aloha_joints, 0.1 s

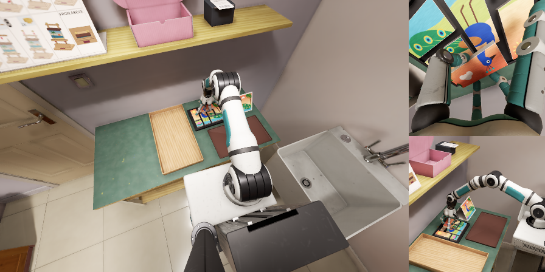R joints 5 67 66 0 40 -16, 751 -64 74, 12 -1 -99, 98 18 11, 56, tips 0 -35 147, 110 -36 132, 21 29 147, -22 30 147, -109 -36 133. Torso joints 809. Base. Camera 9 168 938, 48 -14 -87, -27 -96 0
[0.094, 1.177, 1.152, 0.001, 0.691, -0.275, 0.36, 0.000, -0.035, 0.147, 0.110, -0.036, 0.132, 0.021, 0.029, 0.147, -0.022, 0.030, 0.147, -0.109, -0.036, 0.133, 0.809, 0.000, 0.000, 0.000]

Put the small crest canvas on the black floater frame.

[0.081, 1.323, 0.883, 0.006, 0.874, -0.203, 0.26, 0.000, -0.032, 0.146, 0.111, -0.036, 0.131, 0.021, 0.026, 0.146, -0.021, 0.029, 0.147, -0.109, -0.036, 0.133, 0.809, 0.000, 0.000, 0.000]
